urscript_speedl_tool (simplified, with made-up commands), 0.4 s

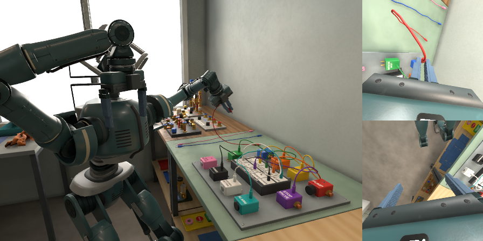R -149 152 591, 0 100 0, 55 0 83, 110. L 239 268 1145, 54 79 30, 78 -60 19, 10. Base. Camera 519, -1 27 96, 100 3 0

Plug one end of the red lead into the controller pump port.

right: speedl(in_tool([0.000, 0.000, 0.000, 0.00, 0.00, 0.00]), a=5)
right: rq_move(0)
left: speedl(in_tool([-0.056, -0.012, -0.005, 0.02, -0.08, 0.31]), a=5)
left: rq_move(255)
set_base([0.000, 0.000, 0.000])
